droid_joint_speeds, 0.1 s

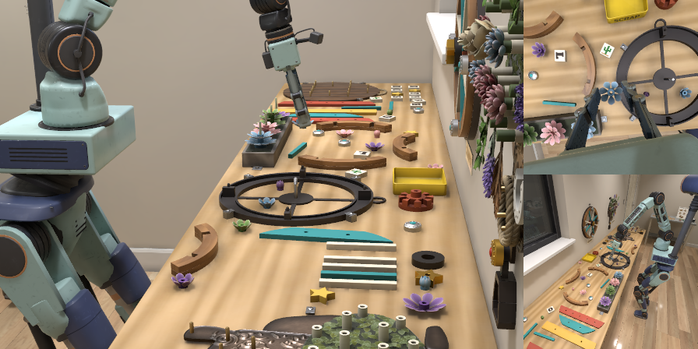R joints -35 29 8 107 -23 34 54, 455 318 947, 26 2 -96, 11 -99 1, 49. Torso joints 372. Base. Camera 650 -1540 1368, -15 95 -29, 99 15 -3

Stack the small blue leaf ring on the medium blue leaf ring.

[-0.52, 0.02, -0.01, -0.09, -0.06, 0.18, 0.52, 0.66, 0.000, 0.000, 0.000, 0.00]
